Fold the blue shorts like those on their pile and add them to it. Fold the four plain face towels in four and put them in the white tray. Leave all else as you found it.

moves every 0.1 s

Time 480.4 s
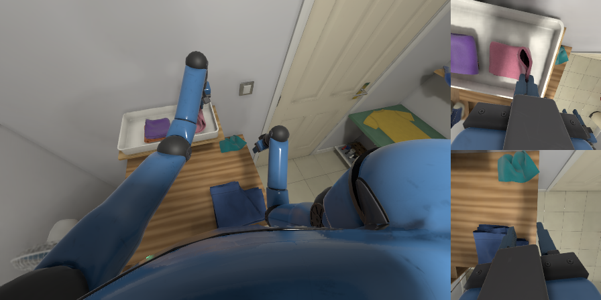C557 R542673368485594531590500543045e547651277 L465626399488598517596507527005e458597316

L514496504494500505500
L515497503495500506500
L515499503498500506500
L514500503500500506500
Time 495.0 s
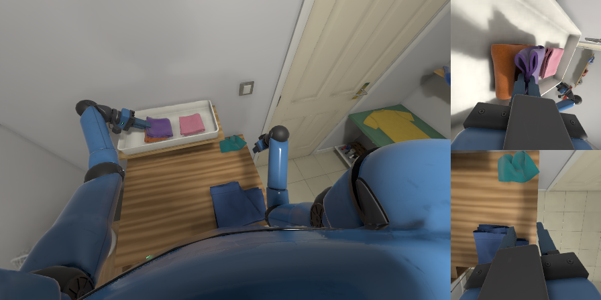C557 R542673369485594531590500543045e548651278 L400643382566571526569429517010e403611299

L503486501503500503500
L504485501504499504500
L505485501504499504500
L506483502505499505500
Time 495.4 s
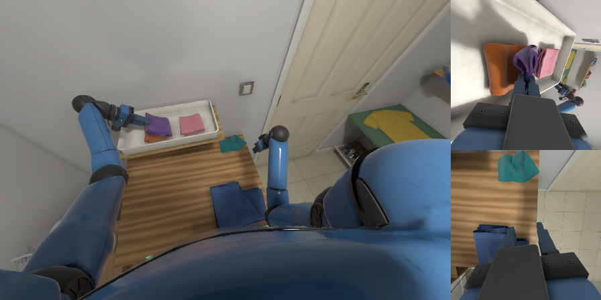C557 R542673368485594531590500543045e548651278 L402637382562573531572432514010e405614297

L507483502505499506500
L510484502505499506500
L511484503505499506500
L511485503505499506500
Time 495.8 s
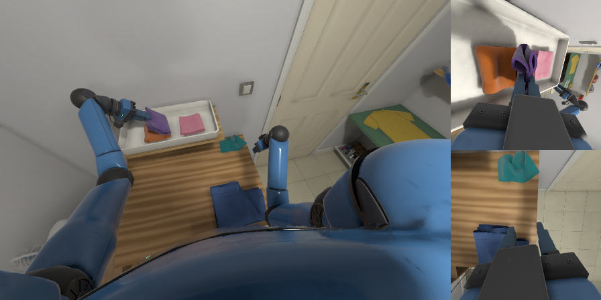C557 R542673369485594531590500543045e548651278 L406629384554575538578438511010e409617297

L513486503506499507500
L513486504505498507500
L514487504505499506500
L515487504504499505500
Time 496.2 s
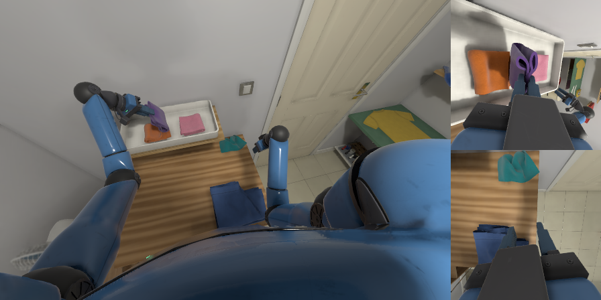C557 R542673369485594531590500543045e548651278 L411623385546577545584446508010e413619297

L517487504503499504500
L518487505503499503500
L519488505502499503500
L520490505502499503500
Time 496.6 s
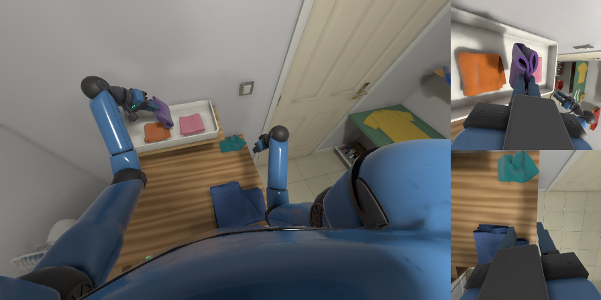C557 R542673369485594531590500543045e548651278 L419618387541577549586450508010e418620299

L521492506502499503500
L521495505501499503500
L521497505500499502500
L522498505498500501500
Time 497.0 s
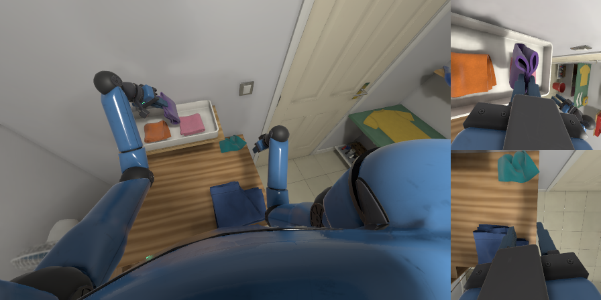C557 R542673369485594531590500543045e547651278 L428616390537578550588452509010e424620301

L522498506497500501500
L523499506497500501500
L523500506497499501500
L522499506497499500500
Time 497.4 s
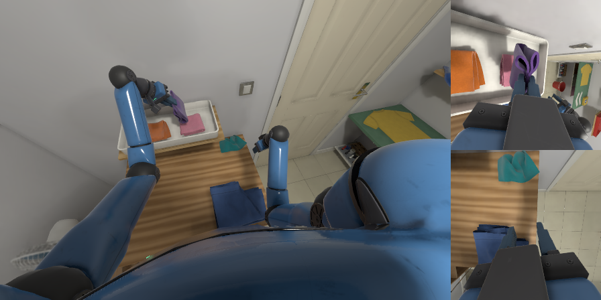C557 R542673368485594531590500543045e548651278 L437615393537580547588453511010e429617304

L521499506497500500500
L520500505497500500500
L519500504496499500500
L517501504494500500500
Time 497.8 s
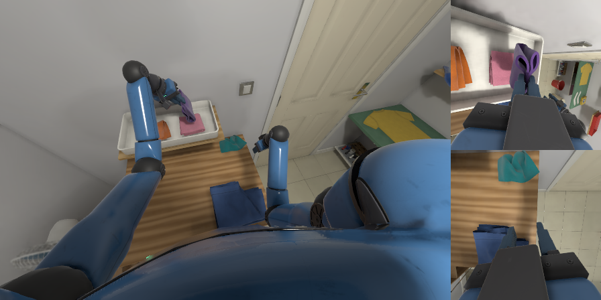C557 R542673369485594531590500543045e548651278 L448615396537583543587454514010e434614307

L516503504493500499500
L514504503493500498500
L512505502493500498500
L510504502494500499500
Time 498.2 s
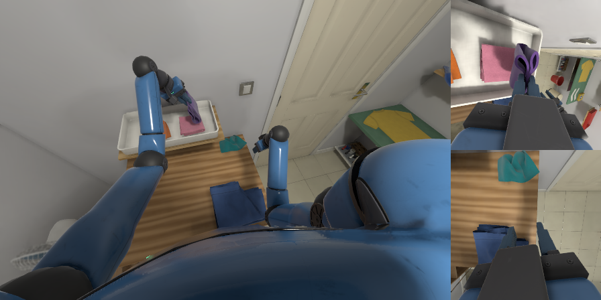C557 R542673368485594531590500543045e547651278 L454617397539586533586453519010e436609310

L508504502495499499500
L506504502496499499500
L505503501496500499500
L504503500497500500500
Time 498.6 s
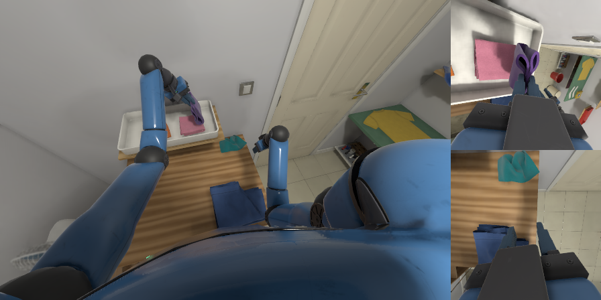C557 R542673369485594531590500543045e547651278 L457619398541587527585453522010e438606312

L502502500498499500500
L501500500
hold
hold
L500502500499500499500
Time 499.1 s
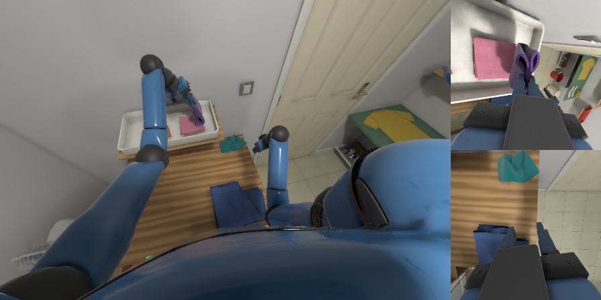C557 R542673369485594531590500543045e548651278 L458620398541587526585453523010e438606313

L499505500
L498507499499500499500
L497508499499501498500
L495510499499501497500
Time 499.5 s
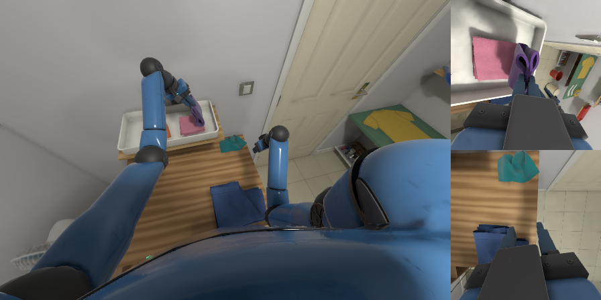C557 R542673368485594531590500543045e547651278 L457623398543587525584451523010e437606312

L494511498499500496500
L493510497500500496500
L491509497501500495500
L488508497501500494500
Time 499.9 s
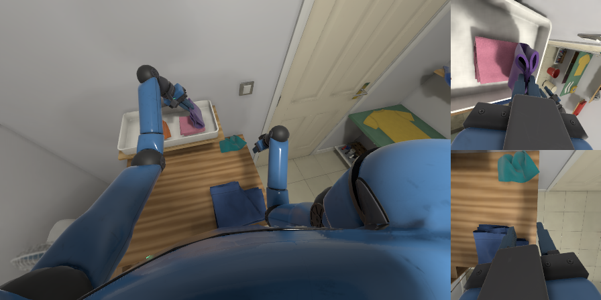C557 R542673368485594531590500543045e547651278 L454627397549584524581446522010e434609310

L487507496500501494500
L487507496500501494500
L488507497501500495500
L489509497501500495500
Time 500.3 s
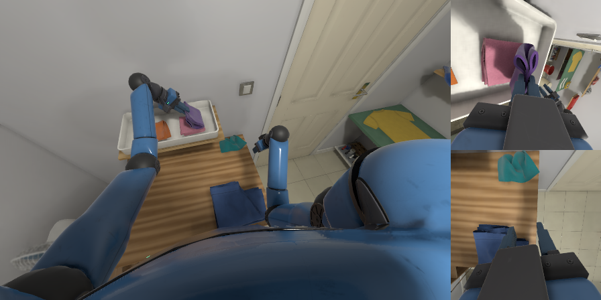C557 R542673368485594531590500543045e548651278 L448631396556579525577439521010e429612308

L490510497500500495500
L491511497500500495500
L491511497501500496500
L492512498501500496500
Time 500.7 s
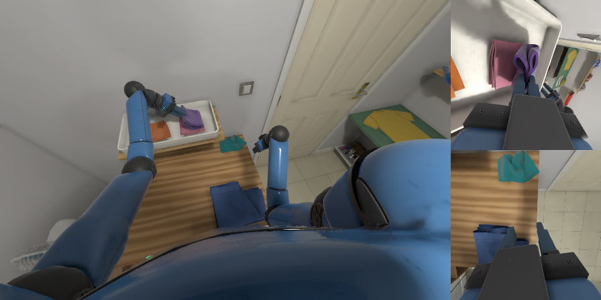C557 R542673368485594531590500543045e547651278 L444636395561575525573434520010e426614305

L492512498501501495500
L493512498500501496500
L494513498500500496500
L495513498500500497500
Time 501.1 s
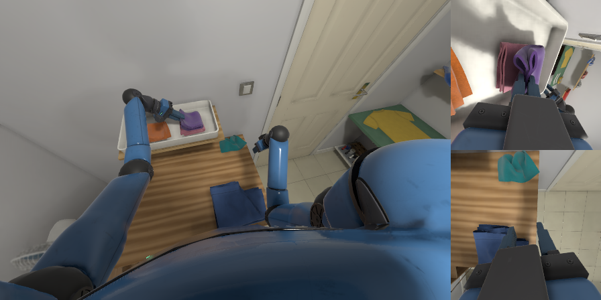C557 R542673369485594531590500543045e548651278 L441641394566571525569430519010e423615304

L495512498500500497500
L496510499500500497500
L497509499
L498507499501501499500
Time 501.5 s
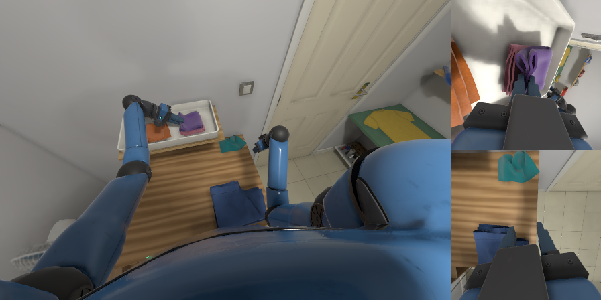C557 R542673369485594531590500543045e548651278 L439646393568569524566428519010e422616303

L499505499501501499500
L500502500500500499500
hold
hold
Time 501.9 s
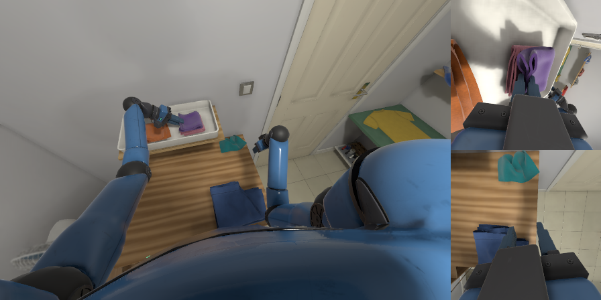C557 R542673369485594531590500543045e547651278 L439648393569568524566427518010e421616303

hold
L500499499500500500510
L500498500500500500514
L500498500
L501497500
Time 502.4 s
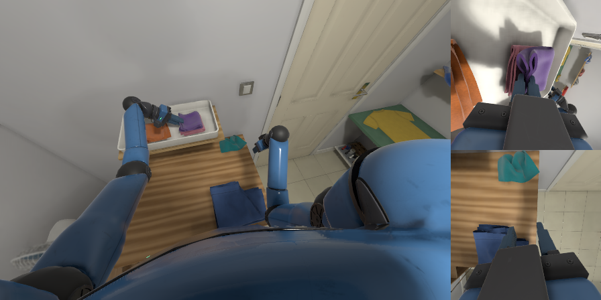C557 R542673369485594531590500543045e548651278 L439647393569568524566427518010e421616303

hold
hold
L499498499
L497497499500500500503
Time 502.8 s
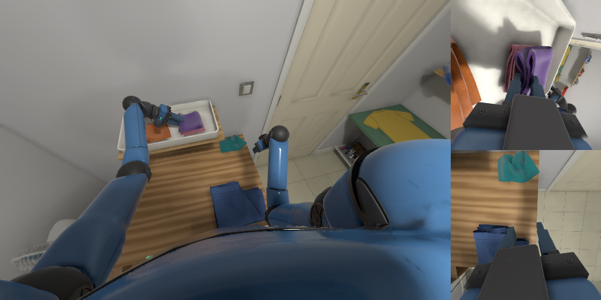C557 R542673369485594531590500543045e547651278 L439647393569568524566427518024e421616303

L496496498
L495494498
L494493497
L493492497
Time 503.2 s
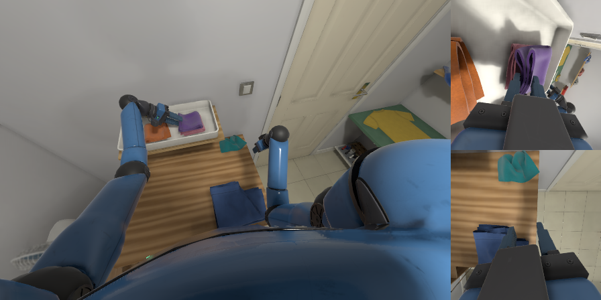C557 R542673368485594531590500543045e548651278 L437644392569568524566427518025e420616303

L493492498
L494491498500500500504
L494492498500500502500
L493493498499499505506
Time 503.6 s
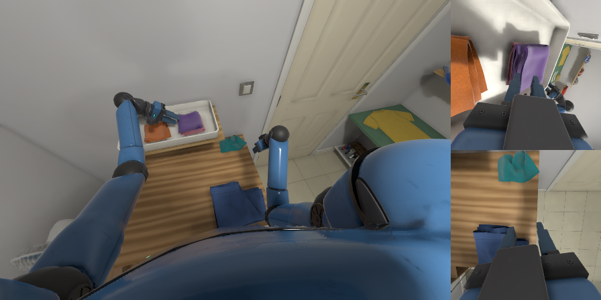C557 R542673369485594531590500543045e548651278 L434641391568569524567428518025e419615303

L494493498499499508500
L495494499499499510509
L495495499498499511500
L494496498498499511506
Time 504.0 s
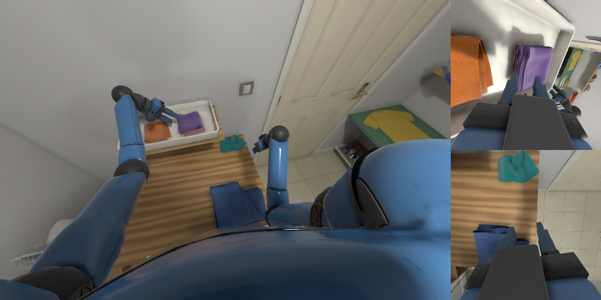C557 R542673369485594531590500543045e548651278 L431638391557579524576439521034e420614304

L493497499501498513500
L493498499503498515500
L492497498503498516500
L492497497503498517500
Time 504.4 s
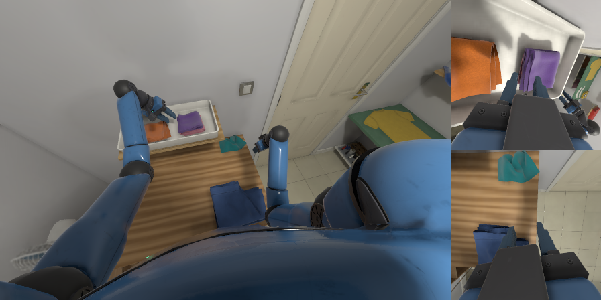C557 R542673368485594531590500543045e548651278 L428637390538588528587456522035e424617303

L492498497503497517503
L493498497503497517500
L492497496503497517500
L492498495503498516500
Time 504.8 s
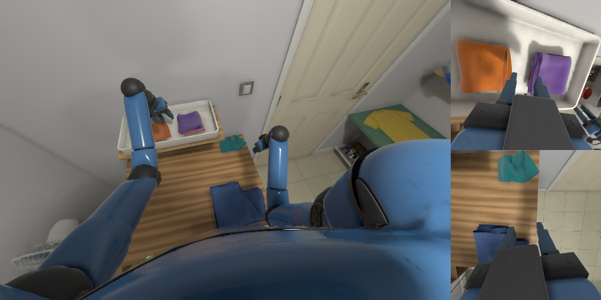C557 R542673369485594531590500543045e547651278 L424636389513594533595479524038e430620301

L492497495503498516500
L493498495502498515500
L494498495502498512503
L495499496502498510500
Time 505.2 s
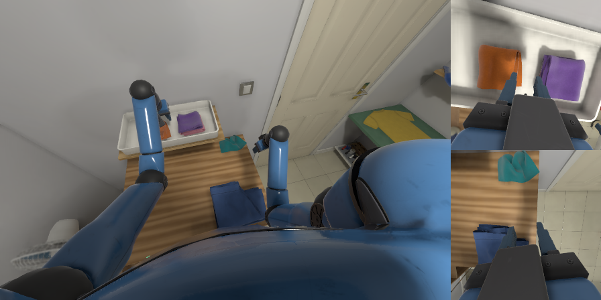C557 R542673369485594531590500543045e547651278 L421635387491593536596498527038e434624299

L496500497501499508500
L498500498501499506500
hold
hold
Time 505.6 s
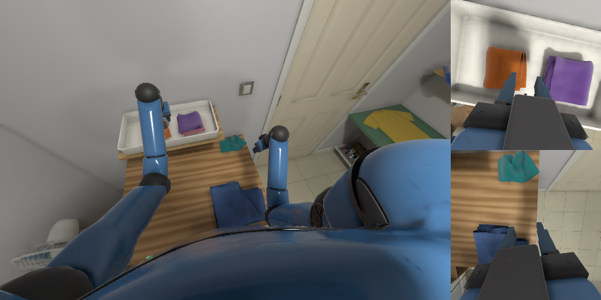C557 R542673369485594531590500543045e547651278 L420635386483591538596507528041e436626298

hold
L496499498499500500496
L492500495499500500492
L488501493499500501500
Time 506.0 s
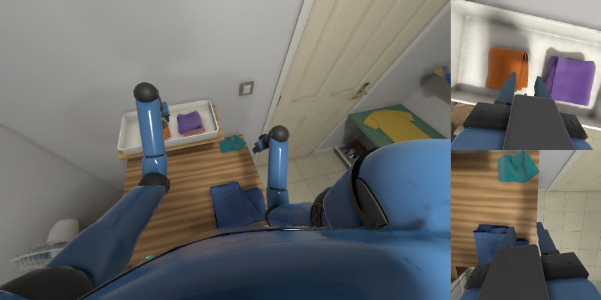C557 R542673368485594531590500543045e547651278 L418635385483591537596507528037e436626297

L484502491498500501492
L483502490497499501492
L483504490497499501492
L485505492497500501492
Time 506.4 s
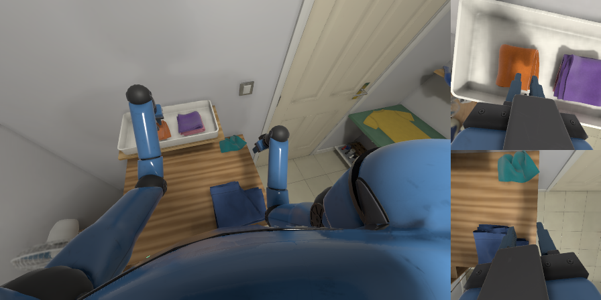C557 R542673369485594531590500543045e548651278 L411637381481592533595509529021e433627296

L488506494497500501492
L492506495497499501493
L496507496496499501494
L498510497495500500500
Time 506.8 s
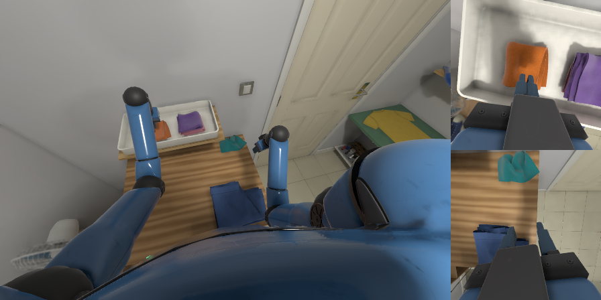C557 R542673369485594531590500543045e548651278 L407639378479594528595512529005e431627296

L498512498494500499500
L498513499494500499500
L499515499494500499497
L500516499494499499500
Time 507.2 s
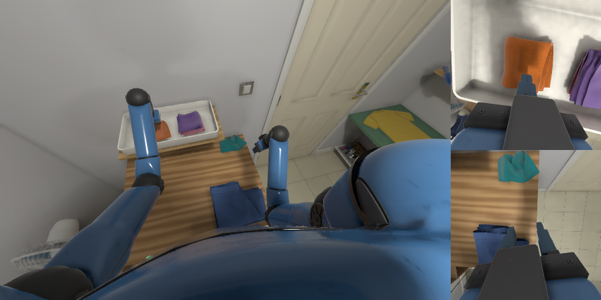C557 R542673369485594531590500543045e548651278 L406646378481596519595513528000e431626297

L500515500495499499500
L500511500496500499500
L500508500
L500504500499500500500
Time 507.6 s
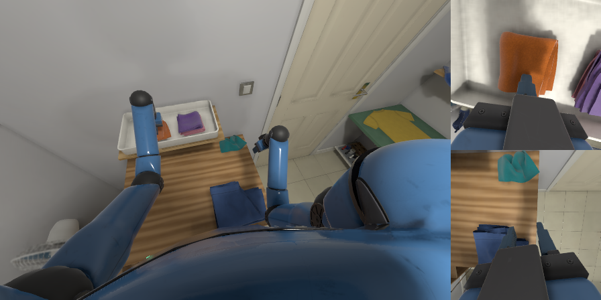C557 R542673368485594531590500543045e547651278 L406651378482597513595514528000e431625298

hold
hold
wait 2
L500501499
hold
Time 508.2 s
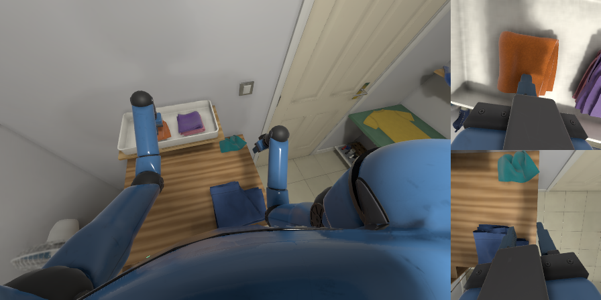C557 R542673369485594531590500543045e547651278 L406652378482598513595514527000e431625298

L500502500
hold
L500501500
hold
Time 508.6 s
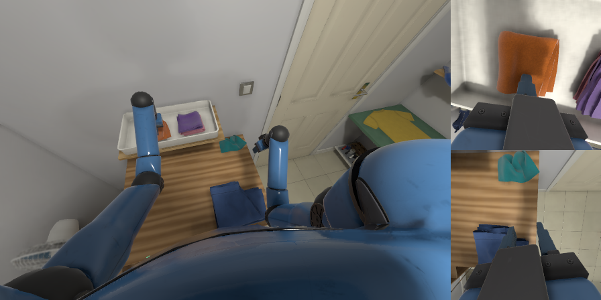C557 R542673369485594531590500543045e547651278 L406652378482598513595514527000e431625298

L500501499
L501501500
L502500500
L503500501
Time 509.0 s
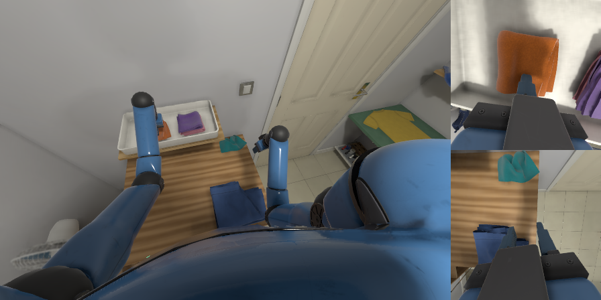C557 R542673369485594531590500543045e548651278 L407653378482598513595514528000e431625298

L504501501
L504501501
L504500501
L504500501
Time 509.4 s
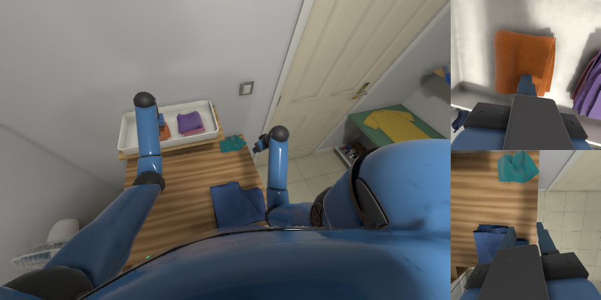C557 R542673369485594531590500543045e548651278 L408653379482598513595514528000e432625298

L504501500
L504501500
L504500501
L504500501
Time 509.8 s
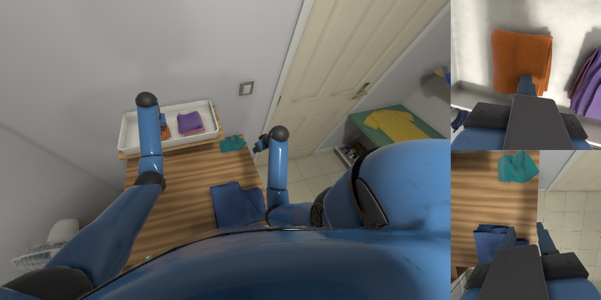C557 R542673369485594531590500543045e548651278 L410653379482597513595514528000e432625298

L504501501
L503501501
L502500500
hold
hold
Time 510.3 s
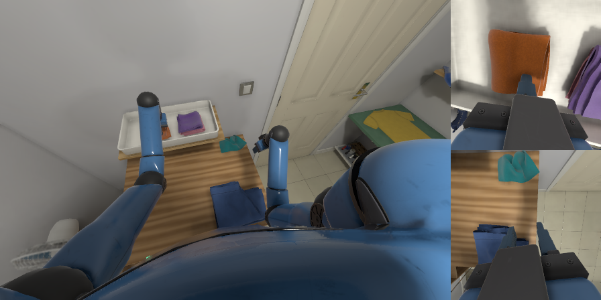C557 R542673369485594531590500543045e548651278 L411653379482597513595514527000e433625298

L500499500
R500499500501499499500 L500497500501500500506
R499499500501498498500 L500494500
R499499499501497498500 L501493500502500500507
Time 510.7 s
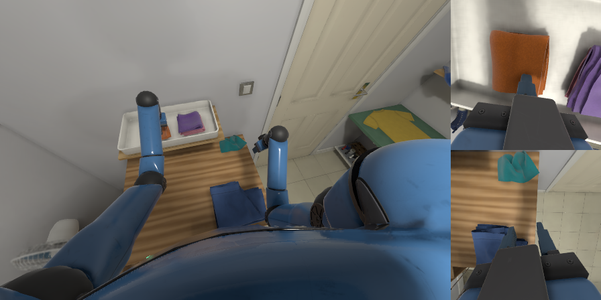C557 R542673369486594532589498545045e547651277 L411652379482597514595514528000e433625298

R499499499501497498500 L500492501502500501500
R498499500502497498500 L500491500502500501508
R498498500502497498500 L500489500503500501500
R497498499502496497497 L500489500503500500503
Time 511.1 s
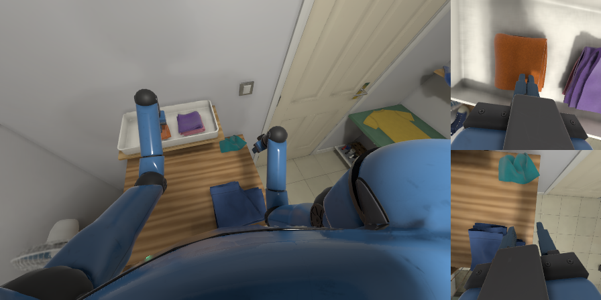C557 R541673368488593533587494549045e547651276 L411647379480596518595514528008e433625298

R496497498502495497497 L499487501503500500500
R495497498502495496500 L499487501503500501503
R495496499503494496500 L500487501504501502500
R494496499503492496500 L501488500505503502503
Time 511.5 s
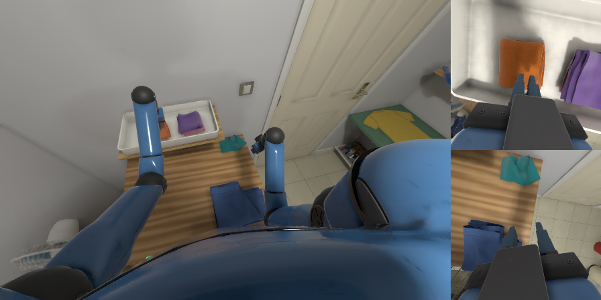C557 R539671368490593536582487556042e547652275 L411642380479595524595514528014e433625298

R492496499503489495500 L501488499505506502500
R491495498503487494500 L502488497506508503503
R490494498503486494500 L503487495507508503500
R489494498502486495500 L504488492506508503503
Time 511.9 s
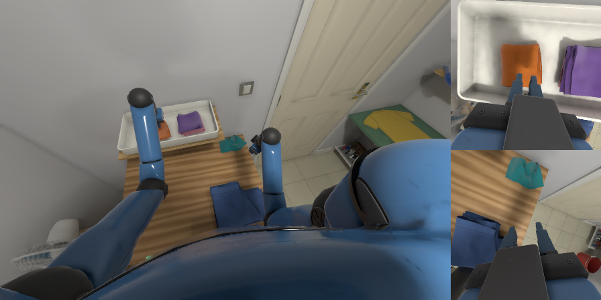C557 R535669367491592538567478571042e546652274 L412636378479591535597516518020e434629294

R488494498502487495500 L505488491506508503500
R487493499503487495497 L507488490506508503503
R487493499503486495500 L507489489506508503500
R486493498503486494500 L508490487506509503503
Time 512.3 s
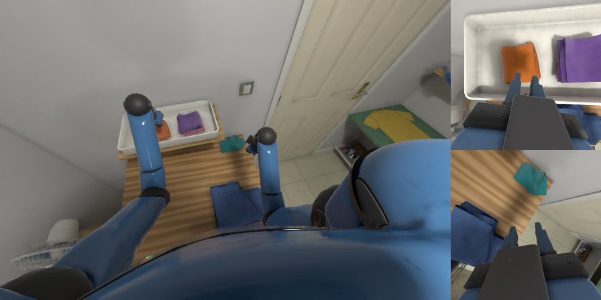C557 R529666367490591540549470582039e545652274 L415632374479586546598520507026e435633289

R486493498503487494500 L508491487506509503500
R486493498503487495500 L508492487506508503503
R486493498502486495500 L508493487506508503500
R486493498502486495500 L509495487506509503500
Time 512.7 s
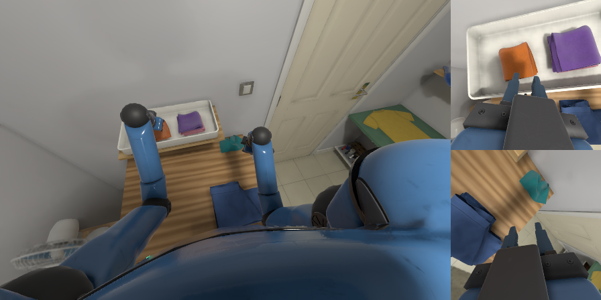C557 R523663366489590541528463588039e544652275 L419628368482581556597524496029e436638282

R487493498503487495500 L509497488504510505500
R488494498503488495500 L508499489501511507500
R488494498503489495500 L509501489499513508500
R489494499503490495500 L509503488497514509503
